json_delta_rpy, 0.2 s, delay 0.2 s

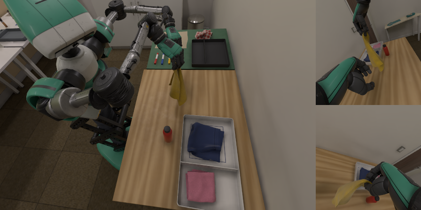R 477 90 364, 9 1 -100, 91 -41 8, 0, tips 15 41 123, 21 56 125, 4 56 124, -13 51 122, -27 54 109. L 422 297 271, -6 -32 -94, -51 82 -25, 25, tips 15 -27 125, 21 -67 125, 4 -67 126, -13 -68 121, -28 -70 109. Base. Camera 530 -492 876, -17 55 -82, 98 15 -10

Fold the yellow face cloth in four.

{"right": {"position": {"x": 10.0, "y": -0.1, "z": 3.3}, "rotation": {"roll": 1.0, "pitch": 0.6, "yaw": -5.2}}, "left": {"position": {"x": 1.9, "y": 0.2, "z": -1.6}, "rotation": {"roll": -1.6, "pitch": 3.5, "yaw": 5.5}, "grip": 0.34, "thumb": {"thumb_x": -0.1, "thumb_y": 1.4, "thumb_z": 0.0}, "index": {"index_x": 0.0, "index_y": -1.6, "index_z": 0.0}, "middle": {"middle_x": 0.0, "middle_y": -1.5, "middle_z": 0.0}, "ring": {"ring_x": 0.0, "ring_y": -1.5, "ring_z": 0.0}, "little": {"little_x": 0.0, "little_y": -1.6, "little_z": 0.0}}}
